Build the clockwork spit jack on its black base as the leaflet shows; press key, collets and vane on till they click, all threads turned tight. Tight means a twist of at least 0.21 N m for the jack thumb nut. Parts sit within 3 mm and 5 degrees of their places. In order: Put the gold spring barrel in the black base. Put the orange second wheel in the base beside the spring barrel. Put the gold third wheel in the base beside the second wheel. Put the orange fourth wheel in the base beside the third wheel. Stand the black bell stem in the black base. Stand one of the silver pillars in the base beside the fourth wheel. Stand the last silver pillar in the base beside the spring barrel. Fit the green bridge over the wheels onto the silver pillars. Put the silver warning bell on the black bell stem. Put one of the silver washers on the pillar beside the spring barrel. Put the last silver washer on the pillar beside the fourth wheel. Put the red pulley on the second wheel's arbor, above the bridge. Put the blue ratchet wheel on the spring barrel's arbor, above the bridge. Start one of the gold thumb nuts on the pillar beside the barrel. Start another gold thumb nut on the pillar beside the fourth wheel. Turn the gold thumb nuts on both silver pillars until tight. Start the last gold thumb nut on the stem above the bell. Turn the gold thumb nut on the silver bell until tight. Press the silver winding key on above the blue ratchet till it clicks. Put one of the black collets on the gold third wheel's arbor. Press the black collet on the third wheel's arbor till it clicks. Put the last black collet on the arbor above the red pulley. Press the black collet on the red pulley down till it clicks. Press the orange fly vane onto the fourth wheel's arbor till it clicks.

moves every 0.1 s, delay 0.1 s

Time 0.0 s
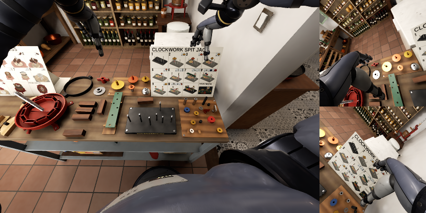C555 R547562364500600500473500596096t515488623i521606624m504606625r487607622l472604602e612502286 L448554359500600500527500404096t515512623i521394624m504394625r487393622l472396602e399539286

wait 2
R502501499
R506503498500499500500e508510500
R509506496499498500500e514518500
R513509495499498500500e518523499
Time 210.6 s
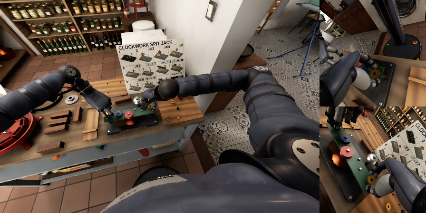C555 R492620334501600500426500567028t514525624i524568625m506568625r490543556l478541551e590567324 L436620321500600500411500546030t515476625i524432626m506431625r490457556l478458551e381566267

R500499501500461501500t501499500i500501501 L500500500500465500500r500501504l501502503
R500499501500463501500t501500500r500498506l501498506 L500500499500466500500i499499500r500502507l501502505
R501500501500463500500m501501501r500499504l500500504 L500500499501466500500m501499500l500501503
R500500501500463500500l500500503 L500500499501466499500r500501503e489492476
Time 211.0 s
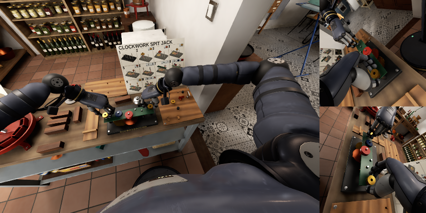C555 R492620334500600500401500512031t515523624i524569626m506569625r490541560l478540554e594560323 L436620321500600500400500492031t516477625i524431626m506431625r490458559l479460554e374565255

R499499500500462501500r500500502l500500502e484503507 L500500500500466499500t499499500r500500502l500500502
R499499499499460501500r500500502 L500500500500464500500r500500502
R500500500500459500500 L500500500500463500500
R500501500500458500500r500500502l501500501e468505510 L500500499500462499500r500500502l500500502e497505487
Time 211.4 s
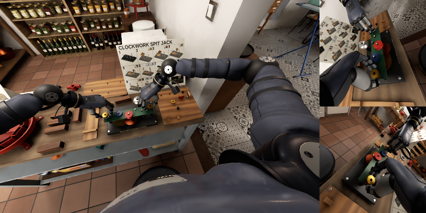C555 R492620334500600500410500457031t515524624i524569626m506570626r490540564l478540558e587561326 L435620321499600500417500444031t515476625i524430626m507430625r490459564l478461557e369562246

R500500500500457500500 L500500500500461500500e501519492
R500500499500456500500 L500500500500460500500e505530497
R500500500500451500500 L500500501500456500500r500501501l501500501e510535505
R500500501501447500500t500505500i500494500m500495500 L499500501500451500500t500495500i500505500m500504500
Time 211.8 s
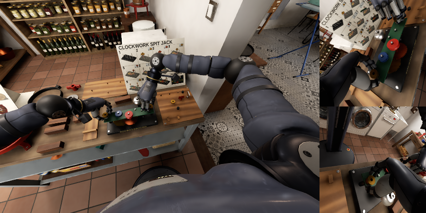C555 R492620334500600500453500412031t515524624i524569626m506570626r490540566l479540559e573563330 L436620321500600500461500408031t515476625i524430626m507430625r490459565l478461559e369568242

R500500500501445500500m500494500 L500500501500448500500t500494500i500506500
R500500500501448499500t500505500m500494500e458494501 L500500500500451501500i500506500m500504501
R500500500500467499500t500503499i500497499m500498499 L501499500500469501500t501500500i500504500m500504501
R500500501500487499500t500509497i499495498m500497498r500500499l500500499 Lt502493498i499504499m500502499r500500499l500500499
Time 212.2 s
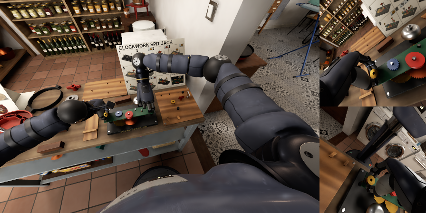C555 R492620334499600499529500404024t515526625i524565626m506565626r490540566l479540559e554562332 L436620321500600500532500405024t514473625i524434626m507433625r490460566l479461560e377580251

Rt501515495i499492497m500494497r500500497l500500497 L500500500t503486496i499506498m499505497r500500497l500500497
R501500500501500500500t500512497i499493498m500495498 Lt503480494i499508497m499506496
Rr500500497 Lr500500497
Rr500500497l501501498 Li499509497m500507498r500500497l501499498
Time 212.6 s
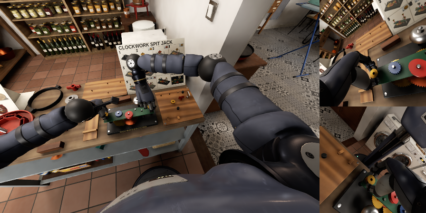C555 R492620334500600499540499408021t516528624i524565625m507565625r490540563l479540557e551562332 L436620321500600500541500409022t514472624i524435626m506435625r490460564l479461557e378582254

Rl501501498 Lr500500497l501499498
Rr500500497l501501498 Lr500500497l501499498
R500500500500513500500r500500497l500500498 L500500501500511500500r500500497l500500498
R500500500500535500500e527503500 L500500501500531500500
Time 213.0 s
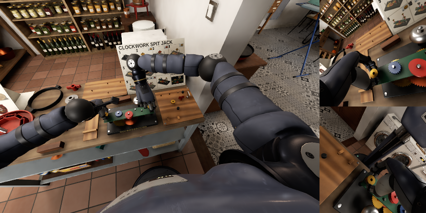C555 R492620334500600500540500408022t515528624i524565625m507565625r491540560l479541554e551562332 L436620321500600500541500409021t514472624i524436625m506435625r491460561l479460555e378582254

R500500500500549500500r499501498l500500498 L500500500500546500500i498508498r500499497l500500498
R500500500500553500500e545504497 L500500500500550500500
R500500500500552501500t503513497i499493498m499494498r499501498l500501498 L500499500500548499500e487476481
R500500500500547501500r500501499 L501499500501544499500t501482495r499499499l500499499e490470492
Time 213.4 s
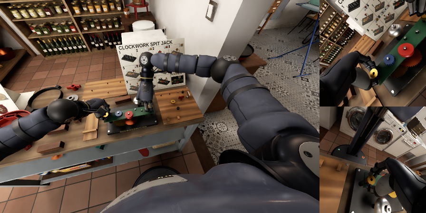C555 R492620334500600500478500403021t514528624i524564625m507565625r490541558l479541552e565563332 L435620321499600499484499401021t515472624i524436625m506436625r491460558l479460553e371574243

R500500500500544500500r500501499 L500500501501540499500
R500500500500543500500i498493498m500495498r500502499 L500500501500539499500e499488506
R500500500500543501500 L500499501500539500500t500482495m500505498r500498499l500499499
R500500500500542501500e529484491 L500500501500539500500
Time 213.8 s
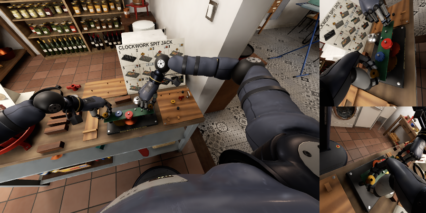C555 R492620334501600501421501438021t515528624i524564625m506564625r490542556l478541551e582563328 L435620321500600500430500429021t516472624i524436625m506436625r490459557l478459552e369565243

R500500500500540500500 L501500500500537500500
R500500500499537500500t502514496i499492498 L501500500500535499500
R500500500499536501500t503516495m500494497 L501500500500534500500
R500500499500537500500e508512495 L501500500500534500500
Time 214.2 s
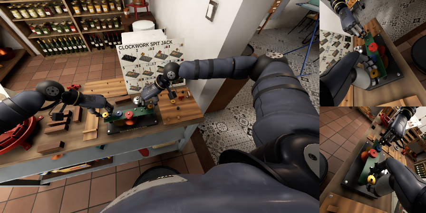C555 R492620334501600501400501493021t515528624i524564625m506564625r490543556l478541551e592556324 L435620321500600501403500475021t516472624i524436625m506436625r490457556l478458551e372567250

R500500499500537500500i498492498m500494498e505531494 L501500500500534500500t498482495i499509497
R500500500500539500500e499533496 L501500500499535501500
R500500500500543500500 L501500500500539501500
R499500501500548500500 L501500500500544501500e523498536
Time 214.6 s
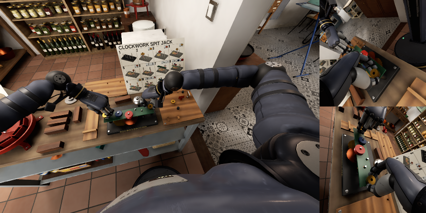C555 R492620334500600500411500546021t514529624i524565626m506565625r490543556l478542551e594565322 L435620321501600501403500525021t515471624i524436625m506436625r490457556l478458551e378569261

R499500501500552500500 L501500500499548501500
R500500501500553500500t503513497m500494498 L501500500499549501500t499485496i498508498m500505498
R500500501500538499500t501506499i500497499m500498499e464512508 L501500500499535500500t499494498i499503499m500502499
Rt500500499i500501500m500501500 L501500500500514501500t500501500i500499500m500499500
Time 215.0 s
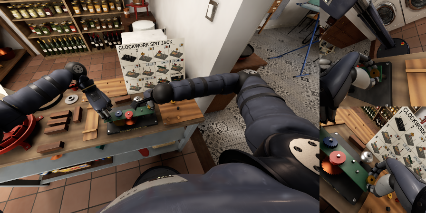C555 R492620334499600500465500594021t514528624i524564626m506564625r490543556l478541551e581574326 L435620321501600500440500580021t515471625i524435625m506435625r490457556l478458551e388568275

R500500500500486499500t500499500i500503500m500503500 L501500499500487501500t500502500i500499500m500498500
R500500500500460499500t501498500i500504500m500504500 L501500499499464501500t500504500i500498500m500497500e481501478
R501500500500449499500t501498500i500504500 L500500499499454500500t500504500i500497500m500496500
R501500500500449500500m500502500e534477491 L499500499500453500500m500498500
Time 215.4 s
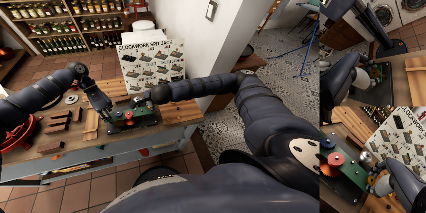C555 R491620334500600500452500588026t514525624i524566625m506567625r490543556l478541551e584572325 L436621322501600500430500572026t515474625i525433626m506433625r490457556l478458551e386568273

R501500500500453500500i500503500r500499502l500499501e523474495 L499500499500457500500r500501502l500501501
R500500500500458500500i500501500m500501500r500498504l500499503 L499500499500462500500r500502504l500502503
R500500501499462501500r500499503l500499503 L500501499500465500500i499500500r500501503l501502506
R501499502499463501500r500499506l501499506 L500500499500466500500r500501506l500501503
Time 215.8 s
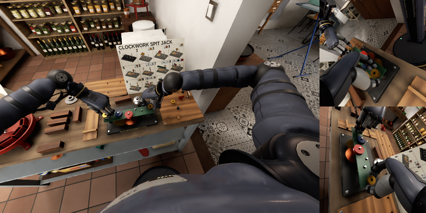C555 R492620334501600501407501536030t514524624i524570626m506569625r490542558l478541552e594562323 L435620322500600500401500516031t515477625i525430626m506431625r490458558l478459552e377568260

R501500501500463500500r500499505l500500504 L500500499500466499500m500499500r500501505l500500502e488493475
R500500500500463500500r500500504l500500503 L500500500500466499500r500500504l500500502
R499500500500461501500r500500502l500500502e481503508 L500500500500465500500r500500502
R499500500500458501500r500500502 L500500499500463500500r500500502
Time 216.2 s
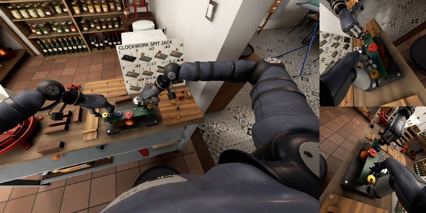C555 R492621334500600500403501476030t514524624i524570626m506570625r490541564l478540557e589561325 L435621322500600500409500459032t515477625i524430626m506430625r490459564l478460557e370566247

R500499500500457500500 L500500499500461500500l500500502
R500500499500456500500 L500500500500460500500e498509488
R500500499500455500500r500500501l501499501e462502510 L501500500500460500500r500500501e503524493
R500500500500454500500 L500500500500458500500l501501501e507530499
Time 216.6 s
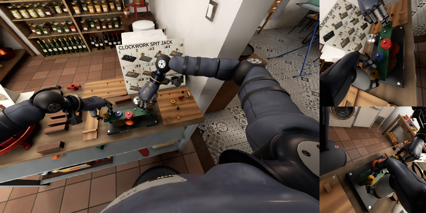C555 R492620334500600500431500428030t514524624i524570625m506570625r490540565l478540559e579564328 L435620321499600500439500421032t515477625i524430626m506430625r490460565l478460559e369566242

R499500501500451500500 L499500501500454500500
R500500500501447500500t501504501i500495500m500496501e451496506 L500500501500451500500t500494500i500506500m500505500
R500500500501445500500 L500500501500449500500
R500500500501453499500i500494500m500495500 L500500500500456501500i500506500
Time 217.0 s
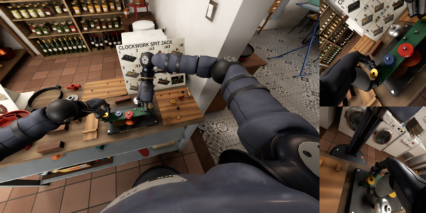C555 R492620334499600499497499400029t515525624i524569626m506569625r490540566l479539560e561563332 L436621321500600500501500400030t515476625i524431626m506431625r490460566l479461560e373577245

R500500500501474499500i500499499m500498499 L500499500500476501500t501497499i500502499m501500500
Rt500508498i499496499m500496498r500500499l500500499 Lt501491498i499504499m500503499r500500499l500500499
Rt500515496i499493498m500494498r500500497l500500497 L500500500t502485496i499507498m500506498r500500497l500500497
Rt500512496i499494498m500495498l501500497 Lt502482495i499508498m499507497l501500497
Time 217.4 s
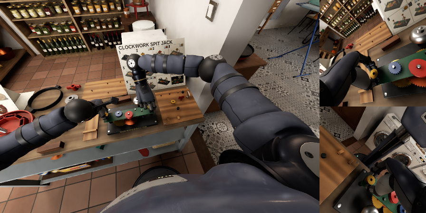C555 R492620334500600500539500408024t516527625i524566625m506565625r490540566l479539559e551562332 L436620321500600500540500409024t515473625i524435625m507434625r490460566l479461559e378583253

R500500500500508500500t500513496i499493498m500494498r500500497e504497501 L500500500500507500500i499508497r500500497
R501500500500529500500r500500497l501501497 L500500500500527500500t502482494i498509497m500507497r500500497l501499498
R501500500500548500500 L500500500500544500500t502482495m500507498l500500498
R500500500500554500500t501512497r500500497e546505497 L500500500500549500500t501482495r500500497l500500498
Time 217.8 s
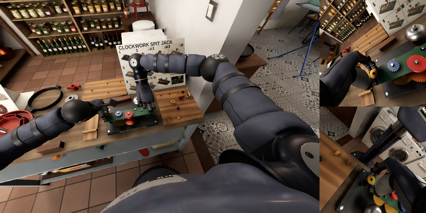C555 R492620334500600500521500402021t515528624i524565625m506564625r490540562l479539556e555562332 L436621321500600500524500403021t515472624i524436625m506435624r490460562l479461556e376581249

R500500500500552500500t502515496i499493498m500493497r500500497l500500498 L500500500500548500500r500500497l500500498e486476480
R500500500500549500500l500500498 L500500500500545499500
R500500500500546501500t503513497i499494499m499494498r500501497l500500498 L500500501501542499500r500499497l500499498
R500500500500546501500l500501498e541495489 L500500501501541500500
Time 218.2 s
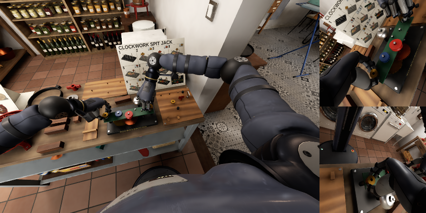C555 R492620334501600500440501420021t514528624i524564625m507564625r491540559l479540553e578564329 L436621321500600500449499414021t515472624i523436625m506435625r491460559l479460553e370571241

R500500500500546501500 L500500501500542500500
R500500501500545500500m500495499r499501499e529484491 L500500501500542500500m500506498r499499499l500499499
R500500501500541500500t503515496m500494498l500501499 L500500501500538499500
R500500500500538500500t502514496r499501499e515483495 L500500501500535500500
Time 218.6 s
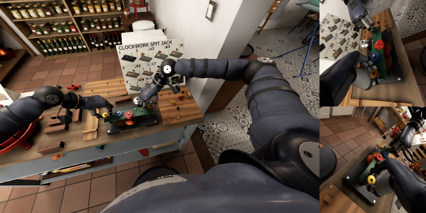C555 R492620334500600501406501467021t515528624i524564625m506564625r490541557l479541551e589560326 L435621321500600500412500452021t516472624i523436625m506436625r490459557l479459552e371570245

R500500500499536500500t502513497m500495498r500501499e512497495 L500500501500534500500t499482495r500499499l500499499
R500501499499536500500t502514496i499493498m500494498e509517494 L501500500500534500500
R500501500500537500500t503516496i499492498r500501500 L501500500500534501500
R500501500500539500500t504517495i499492497m500492497 L501500500500536501500
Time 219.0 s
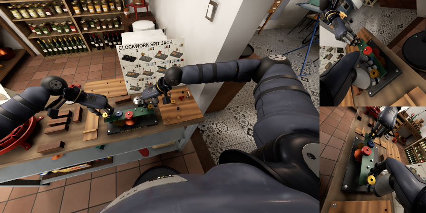C555 R492621334501600500402501520021t514528624i524564625m506564625r490542556l478542551e594560323 L435621321501600501400501501021t516472624i524436625m506436625r490458556l478458551e375572255

R500500500500544500500t504518495 L501500501500540501500e519497534
R500501500500548500500 L501500501499544501500e521492536
R500501501500552500500i498492498 L501500500499547501500
R500500501500553499500t503514496i498493498m500493497 L501500500500548501500t499486496i499508498m500505498r500499500e525491534
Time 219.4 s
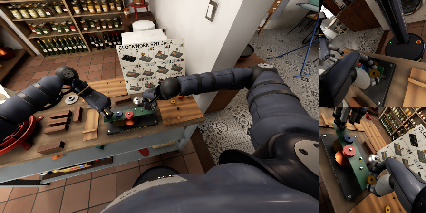C555 R492620334500600500433500574021t514528624i524564625m506564625r490543556l478542551e589567324 L435621321501600501417500555021t516472625i524436625m506436625r490458556l478458551e383571268

R500500500500536499500t501505499i499497500m500498500 L501500500500533501500t499494498i500503499m500502499
R500500500500513499500t499500500i500501500m500501500 L501500500499512501500t500501500i500499500m500499500r500501500
R500500500500483499500t500498500i501502500m500502500 L501500500499484501500t500502500i500498500m500498500r500501500
R500501500500458499500t500497500i501503500m500503500 L501500500500462501500t500503500i499497500m500497500e481501478
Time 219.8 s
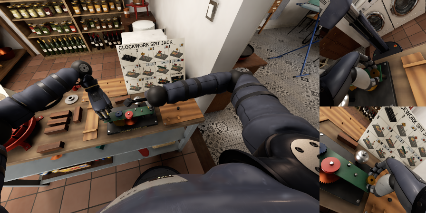C555 R492620334499600500477500597023t514527624i524564625m506565625r490543556l478542551e577572327 L436621321501600500449501586023t516472624i524435625m506435625r490457556l478458551e390569276

R501500500500449499500t500497500i500504500m500504500 L500500499500454501500t500504500i499497500m500496500
R501500500500450500500i500503500m500503500e533477491 L499500499500455500500t500503500
R500500500500454500500t501499500m500502500r500499502l500499503 L499500499500458500500m500499500
R500499501500458501500i500501500r500498506 L499500499500462500500r500500503l500501503
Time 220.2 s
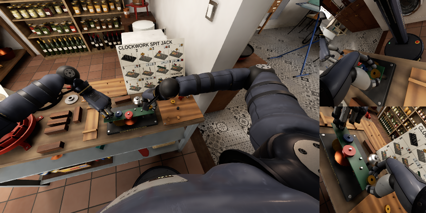C555 R492621334501600500422501562030t514524625i524568625m506569625r490543556l478542551e591565324 L436621322500600500409500542030t516476625i523431626m506431625r490458556l478458551e380570265

R500500501499461501500r500499505l501498506 L500500499500465499500r500501504
R501500501499463500500i499501500r500499503l500499503 L500500500500466499500m500499500r500503505l501502506e486495473
R500500501500464500500r500500502 L500500500500467500500t499500500r500501506l500501503
R500499501500464501500r500500502l500500502 L500500500500468500500l500500503
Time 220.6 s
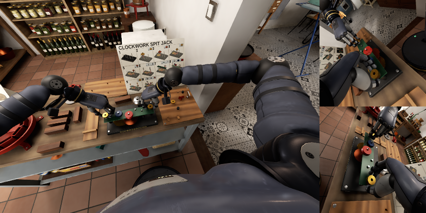C555 R492621334501600500400501508031t515524624i524569625m506569625r490541561l479540556e593559323 L436621321500600500401500489031t516477625i523431626m506431625r490459560l478459554e374569253

R500499500500462501500r500500502e483518505 L500500499500466500500r500499503l500500502
R500500499500459500500r500500502 L500500499500463500500t500499500r500500502
R500501499500457500500r500500502l500500502 L500500500500461500500r500500502
R499500500500456500500 L500500500500460499500l500500501e498508487
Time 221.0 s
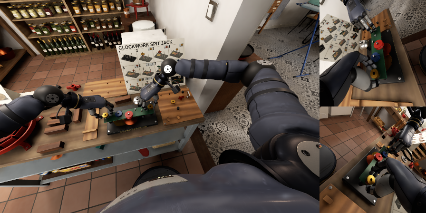C555 R492621334500600500411500453031t515524624i523570625m506569625r490541564l478539558e587564326 L435621321499600500419500441032t515477625i523431626m506430625r490460565l478460558e370566244

R499500500500454500500 L501500500500459499500e504524493
R500500500500452500500r500499501l501500501 L500500500500456500500e508530500
R500500500500449500500 L499500500500453501500l501501501
R500500500501447500500t500506500i500495500m500495500e452492506 L499500501500451501500t500495500i501506500m500505500
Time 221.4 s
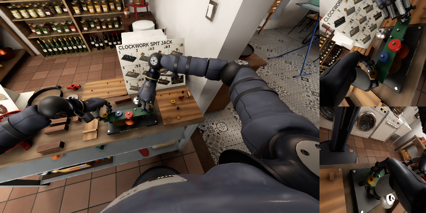C555 R492620334499600500461499408031t515524624i523570625m506569625r490541565l478539559e570566330 L436621321500600500468500405031t515476625i523431626m506430625r490460566l478460559e371574241

R500500501501445500500 L500500501500449500500
R501500501501455499500i500495500m500495500e463486502 L500500500500458500500t500495500
R500500500501476499500i500499499m500499499 L500500500500478501500t501497499m501500500
R501500500t500509498i500497499m500497499r500500499l500500499 L500500500t502491498i499504499m500503499r500500498l500500499
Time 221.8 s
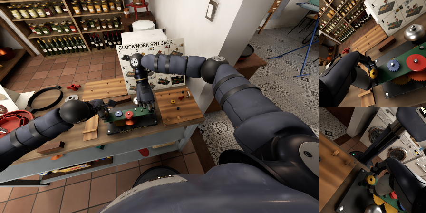C555 R492620334499600499534499406024t515527625i524566626m506565625r490540566l479539560e552562332 L436621321501600501535500406024t514474625i524435626m506434625r490460566l479461559e378583251

Rt501513496i499495498m500495497r500500497l500500497 Lt503484496i498507498m500506498r500500497l500500497
Rm500495498 Lt503482495i498509497m499507497
R500500500500511500500t501513496i499495499m500495498r500500497l501500497 L500500500500509500500t503481495i498510497m500508497r500500497
R501500500500532500500t500511497m500496499r500500497l501501498 L500500500500529500500r500500497l501499498
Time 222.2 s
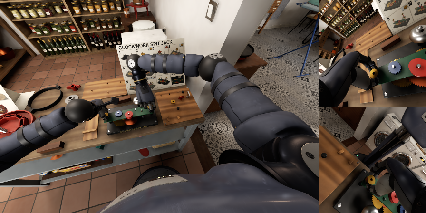C555 R492620334500600500540500408022t515528624i523566625m506565625r490540564l479539557e551561332 L435621321500600500540500408022t514472624i524436626m506435625r490460564l479461557e379584253

R501500500500549500500l501501498e540504499 L500500500500544500500m500506498l501499498
R500500499500555500500r500500497l500500498 L501500500500550500500t501481494r500500497l501499498
R500500500500554500500t502512497m500494498l500500498e549502494 L501500500500550500500i499510497r500500497l500500498
R500500500500551501500t502514496i499494498r500501497l500500498 L500500500500546499500e491479491
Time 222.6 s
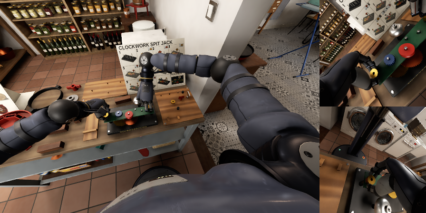C555 R492621334500600500479500402022t514528624i523565625m506565625r490540561l479540555e565563332 L435621321499600500486499401021t516472625i524436626m506436624r491460561l479460555e372577243

R500500500500548501500t503515495m500493497l500501498 L500499500501543499500r499499497l500500498
R500500500500547500500r500501498l500501498 L500499501501542499500
R500500500500546500500t502515496e534486490 L501500501500542500500
R500500500500544500500m500494498r500501499l500501499 L501500500500540500500t500482495i498510497r500499499l500499499
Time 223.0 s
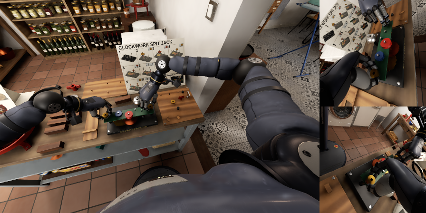C555 R492621334500600500419501442021t515529624i523565625m506564625r490541558l479541552e583563327 L435621321500600500428500430021t516472624i525436626m506436625r490459557l479460552e370571242

R500500500500540501500t502511498i500496500m500496499l500501499e518480494 L501499500500537500500
R500500500500537501500t502512497i499496499r499501499 L501499500500535500500
R500500499499536500500t502511497r499501499e509504495 L501500500500534500500r500499499l500499499
R499500499499537500500i499496499e508525494 L501500500500534500500
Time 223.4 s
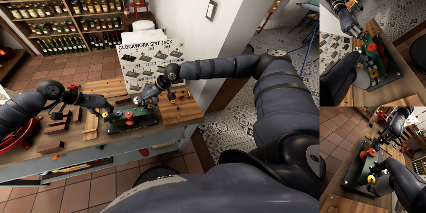C555 R492620334500600501400500498021t515528624i524565625m506565625r490542557l478542551e592554324 L435620321500600500402500479021t516472625i524436626m506436625r490458557l478459551e373572250

R500501500500538500500t503513497i499496499m500495498r500501499e503535494 L501500500500534500500
R500501500500540500500t504515496i499495499m500494498 L501500500500536501500
R500500500500545500500t504516495i499494498m500493497 L501500500500541501500e519495534
R499500501500549500500 L501500500499545501500
